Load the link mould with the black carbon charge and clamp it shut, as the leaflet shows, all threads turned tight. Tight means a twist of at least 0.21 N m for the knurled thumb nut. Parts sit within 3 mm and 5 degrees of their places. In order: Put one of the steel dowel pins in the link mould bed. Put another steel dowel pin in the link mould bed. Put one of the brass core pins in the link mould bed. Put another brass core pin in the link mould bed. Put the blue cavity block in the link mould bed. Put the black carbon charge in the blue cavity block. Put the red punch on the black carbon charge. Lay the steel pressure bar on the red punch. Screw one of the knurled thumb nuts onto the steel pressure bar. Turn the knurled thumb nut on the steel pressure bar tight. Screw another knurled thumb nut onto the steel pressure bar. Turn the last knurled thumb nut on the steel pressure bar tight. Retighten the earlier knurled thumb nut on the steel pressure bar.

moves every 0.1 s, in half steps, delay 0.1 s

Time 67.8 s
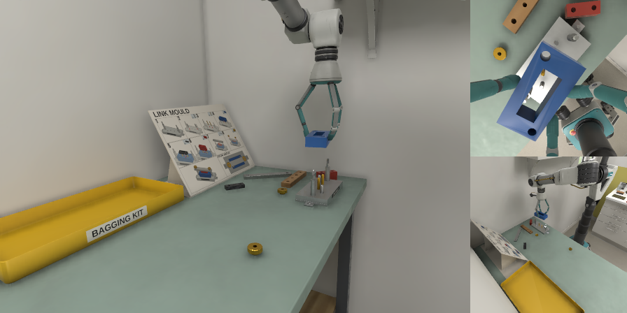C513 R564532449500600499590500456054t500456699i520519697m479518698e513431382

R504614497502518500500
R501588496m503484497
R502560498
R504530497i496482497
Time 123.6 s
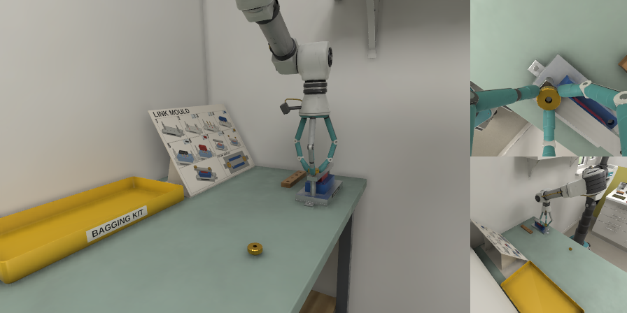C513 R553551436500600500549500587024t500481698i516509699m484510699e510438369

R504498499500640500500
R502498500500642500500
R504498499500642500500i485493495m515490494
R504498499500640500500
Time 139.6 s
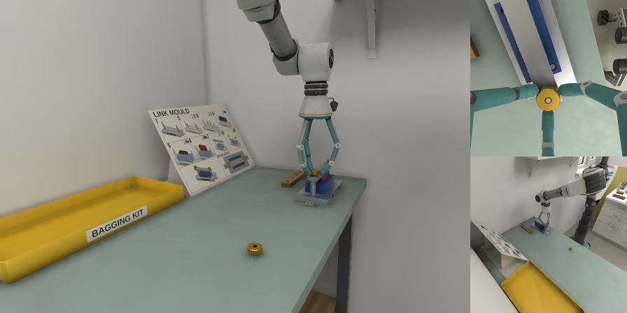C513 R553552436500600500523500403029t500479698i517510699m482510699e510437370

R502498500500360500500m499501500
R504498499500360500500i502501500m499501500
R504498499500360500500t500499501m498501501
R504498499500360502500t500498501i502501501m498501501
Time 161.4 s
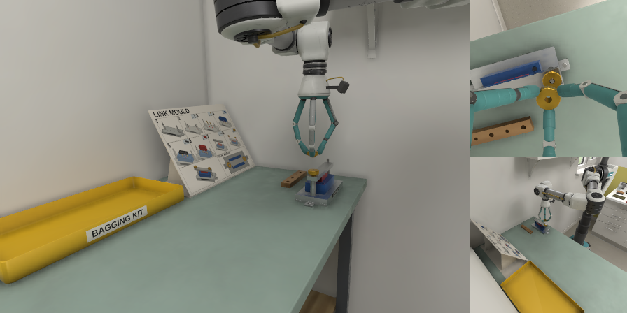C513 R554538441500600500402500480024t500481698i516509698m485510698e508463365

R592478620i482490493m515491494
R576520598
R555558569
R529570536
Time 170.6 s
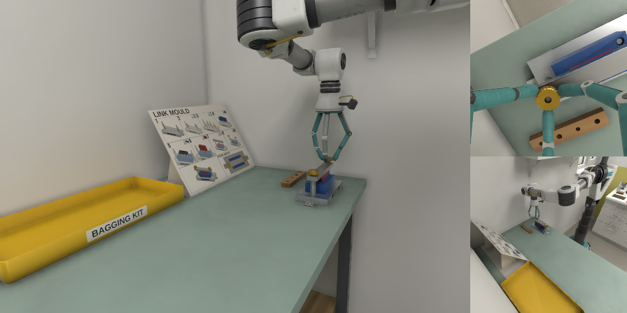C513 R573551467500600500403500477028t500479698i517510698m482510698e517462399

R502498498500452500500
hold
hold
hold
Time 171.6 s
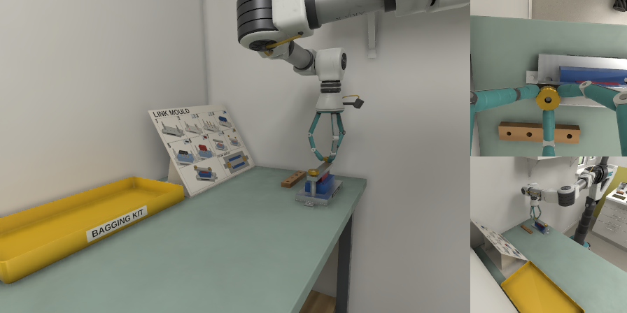C513 R573551467500600500413500450024t500481698i516509698m484509699e517462399

R502496500500620500500i483491494m516489494
R504496499500634500500m515489494e500498502
R504498499500638500500i483492494
R504498499500640500500
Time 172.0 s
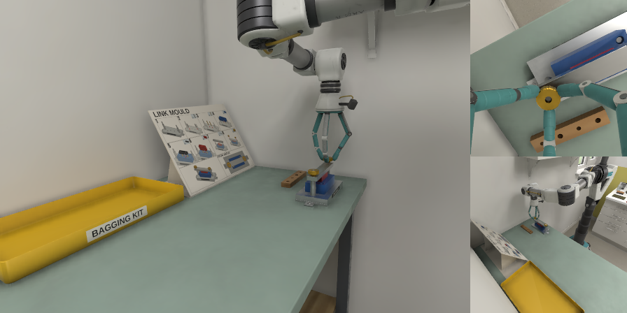C513 R573551468500600500400500509024t500481698i516509698m485510698e517461400

R504496499500642500500
R504496499500642500500
R504498499500640500500
R502498498500640500500i482492494
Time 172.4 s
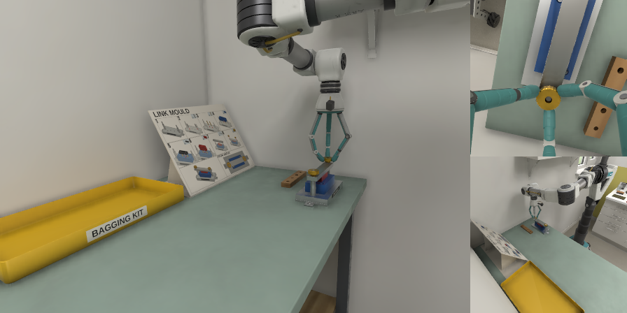C513 R573551468500600500441500581024t500481698i516509698m485510698e517460400

R502498498500640502500
R502496500500640502500
R504496499500640502500e503502506
R504498497500640500500
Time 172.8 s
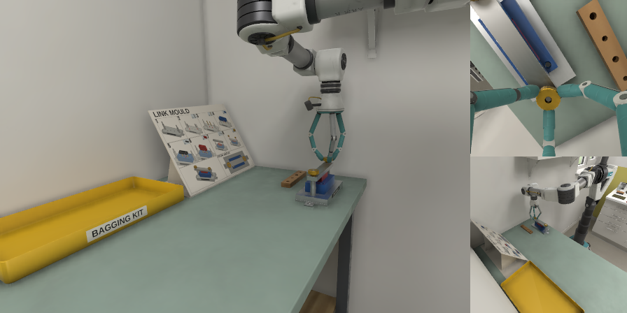C513 R573551468500600500521500598024t500481698i516509698m485509698e517458400

R504498497500642500500
R502496498500642500500
R502496498500642500500
R502498498500640500500
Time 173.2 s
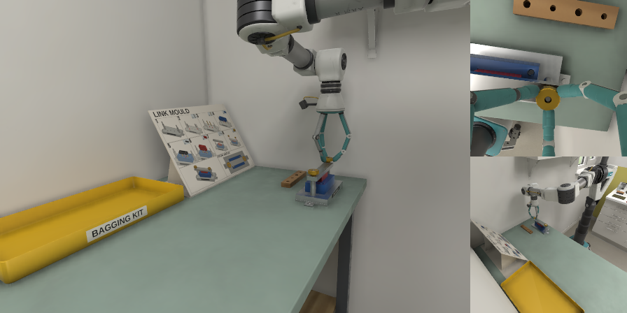C513 R573551468500600500587500549024t500481698i515509698m485509698e517458400

R502498498500640500500i483493494
R502498498500640502500
R502496500500640502500
R502496500500640500500
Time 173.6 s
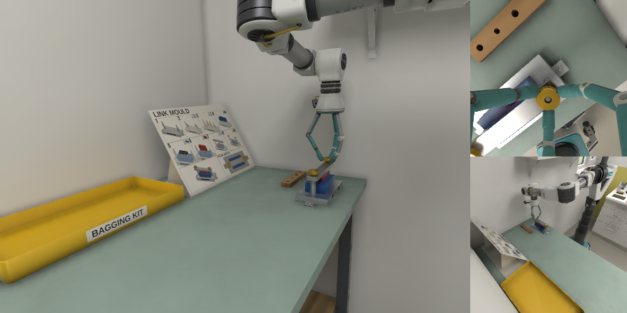C513 R573551467500600500590500457024t500481698i515509698m485509698e517457401

R502498500500640500500
R502498500500640500500
R502498500500640500500
R502496500500634500500e500506500
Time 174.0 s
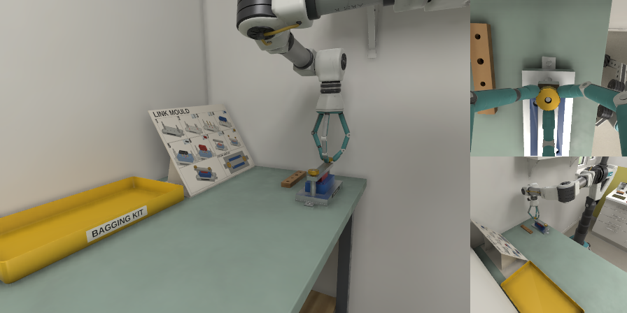C513 R573551467500600500538500408024t500481698i515510698m484509698e517456401

R502496500500594500500
R502496500500550500500
hold
hold
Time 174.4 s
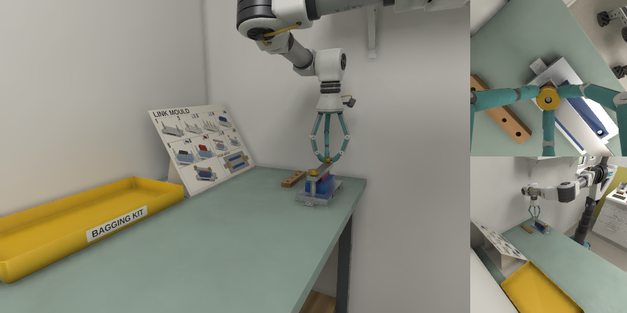C513 R573551467500600500478500402024t500481698i515510698m484509698e517456401

hold
R504498499500498500500t500508498i487494495m512493495
R504498499500488500500t500503500i496498499m504498499
R504496499500452500500t500499500i501500500m499500500
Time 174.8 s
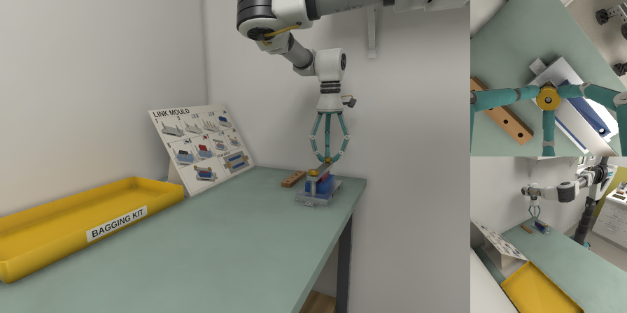C513 R573551467500600500477500403024t500481698i515510698m484510698e517456401

R502496498500410502500t500498500i501500500m499500500
R502498498500378502500t500498500i502500500m499501500
R502498498500364500500
R502498498502360500500t500499500
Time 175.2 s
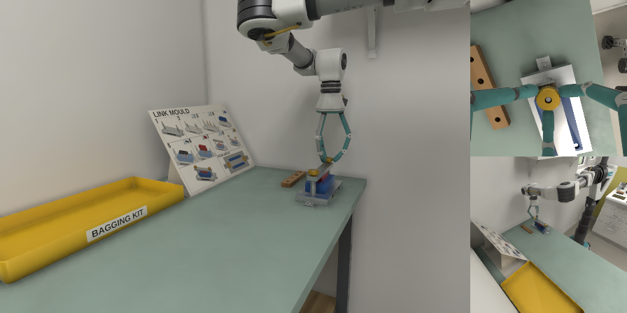C513 R573551467500600500530500404029t500479698i517511699m482510699e517456401

R502498498502360500500
R502498498500360500500t500500499
R504498499500360500500t500501500
R502498500500360500500
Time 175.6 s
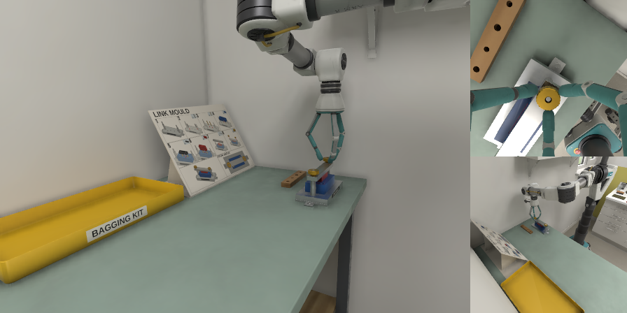C513 R573551467500600500591500459030t500478698i518511699m481511699e517457400

R502498500500360500500i501501500m499501500
R502498498500360500500i502501500
R502498498500360500500m499501500e500510500
R502498498500360500500t500499500
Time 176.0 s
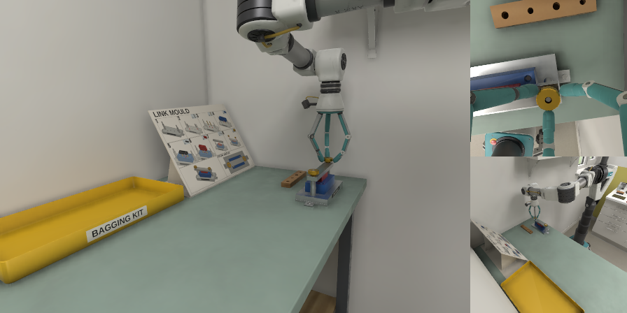C513 R573551467500600500587500550031t500479698i519512699m481511699e517458400

R504498499500358500500i501500500m499500500
R504496499500358500500t500498501
R504498499500360500500t500498501i502500500m499501500
R502498498500360500500t500498501i501500501
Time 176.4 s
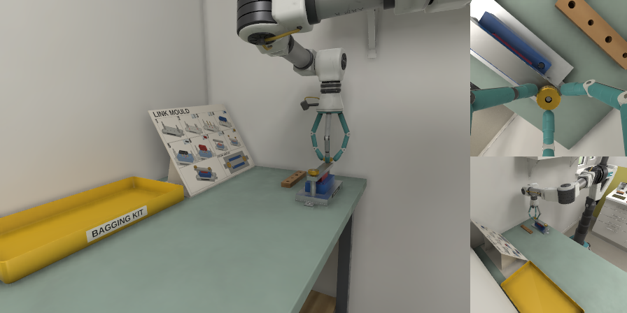C513 R573551468500600500529500596033t500477699i520512699m480512699e517459400

R502498498500360500500i501500501
R502498498500360500500t500499500e502514502
R502498500500360500500m499500500
R502498500500360500500
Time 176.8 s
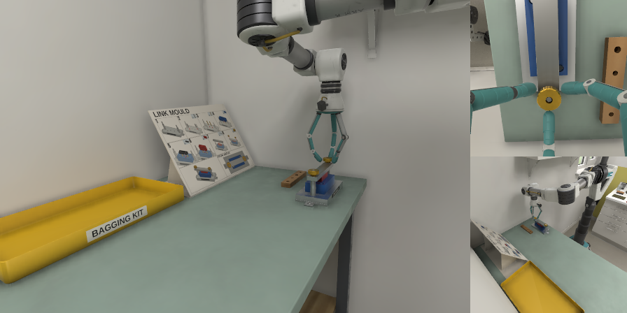C513 R573551467500600500448500586036t500476699i521512700m479512699e517459400

R502498500500360500500
R502496498500360500500
R502496498500360500500
R502498498500360500500
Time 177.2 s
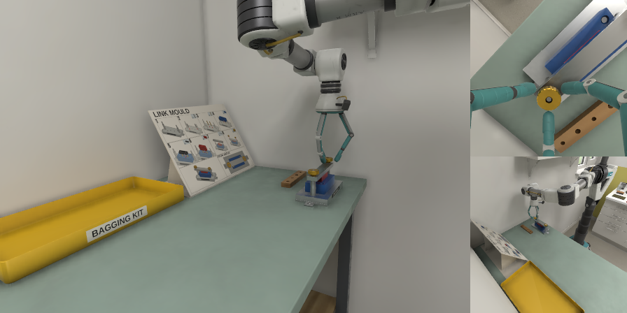C513 R573551467500600500402500518036t500475699i521512700m478512699e517461400

R502498498500366500500
R502498500500406500500
hold
R504498499502484500500
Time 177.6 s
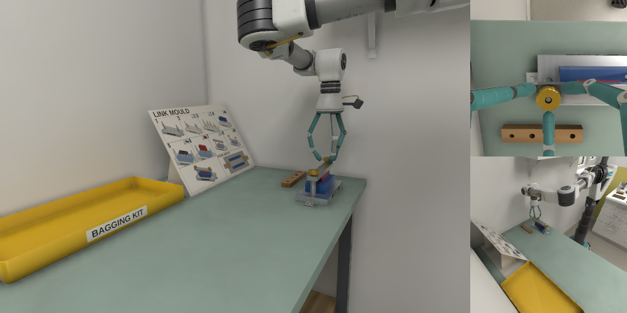C513 R573551467500600500413500450036t500475699i521512700m478512699e517462400

hold
hold
hold
R500498498498502500500t500502501i497498500m502499501
R500498498498504500500t500504501i496498500m503498501
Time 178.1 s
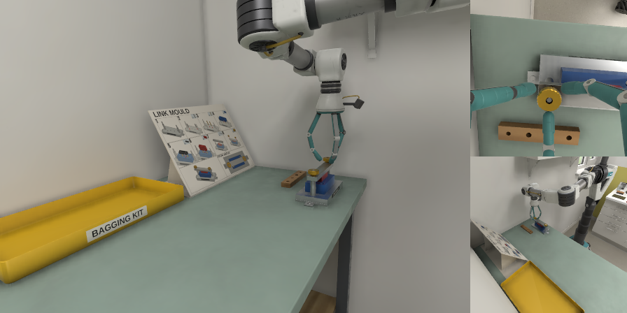C513 R573551468500600501415500447036t500475699i521512700m478512699e517462399

Rt500504500m504498500
R502496498500512500500t500505498i494497498m506497498
R502496498500548500500t500501500i499500500m501499500
R502496498500590500500t500501500
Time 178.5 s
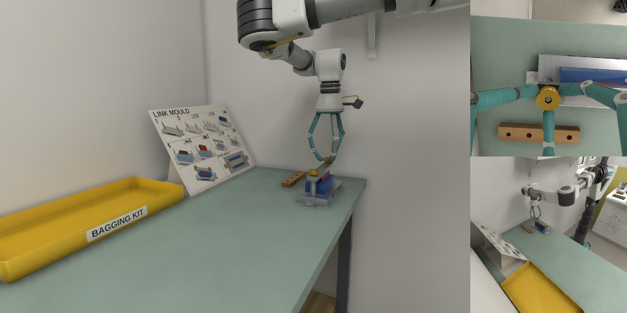C513 R573551467500600500414500450028t500479700i518510700m482510699e517462399

R502498498500620500500
R502498500500634500500
R502498500500638500500
R502498500500640500500e503500506
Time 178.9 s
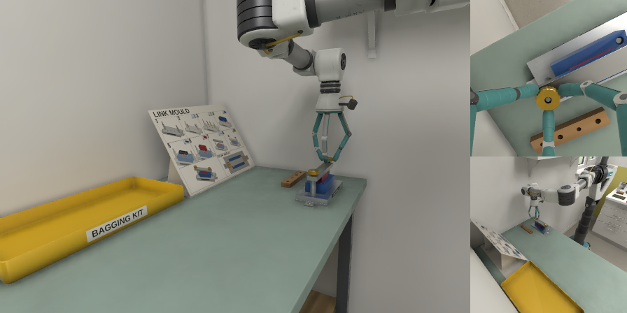C513 R573551467500600500400500509029t500479700i517510700m482510700e517461400

R502498500500640500500
R502498500500640500500
R502498498500640500500
R502498498500640500500
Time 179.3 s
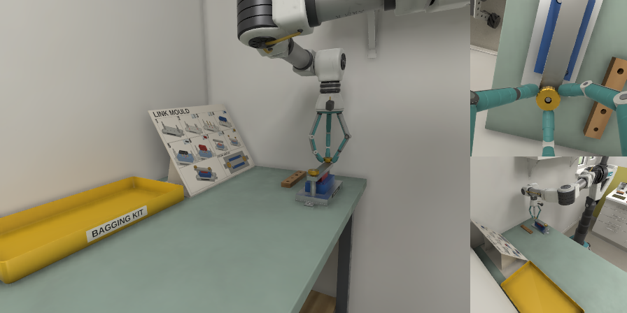C513 R573551467500600500441500581028t500479700i517510700m482510700e517460400

R504498497500640500500
R504498499500640500500
R504498499500640500500m501499500
R502498500500642500500
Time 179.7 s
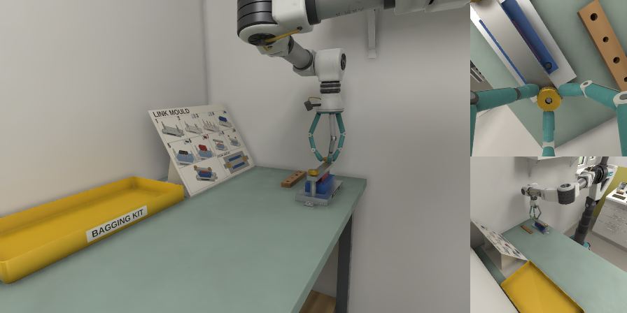C513 R573551467500600500531500595028t500480700i518510700m482510700e517459400

R502498498500642500500
R502498498500640500500
R502498498500640500500
R502498498500640500500m501499499e500504500
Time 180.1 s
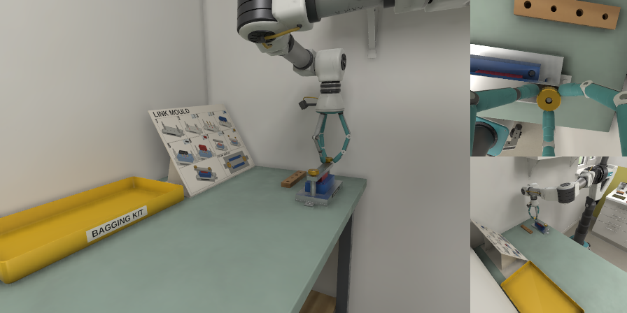C513 R573551467500600500587500549028t500480700i518510700m482511700e517458401

R502498498500640500500m501500499
R502498498500640500500
R504498497500640500500
R504498497500640500500i499499499
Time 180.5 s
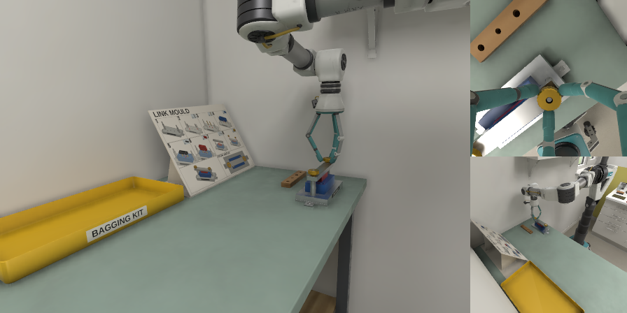C513 R573551467500600500595500467028t500480700i518511700m483511699e517458400

R502498498500640500500
R502498498498640500500
R502496498498640500500i499500500
R502496500500634500500
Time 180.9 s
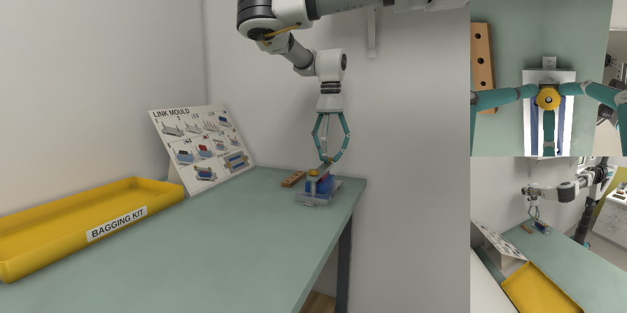C513 R573551467500600500538500408028t500479700i519510699m483511699e517456401

R502498500500594500500
R502498498500548500500
hold
hold
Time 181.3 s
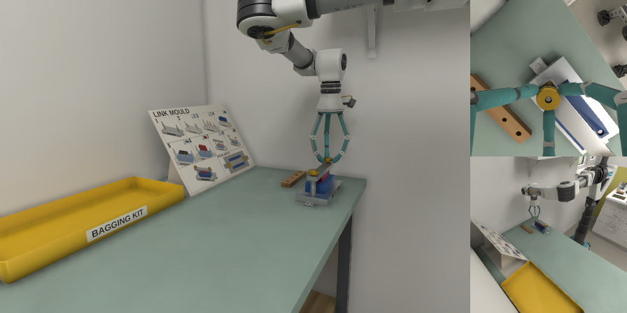C513 R573551467500600500478500402028t500479700i518510699m483511699e517456401

hold
Rt500498499i502502500m497501500
R502498498500490500500t500496499i504502500m496502500
R502498498500452500500t500495499
R502498500500410500500t500497500i502501500
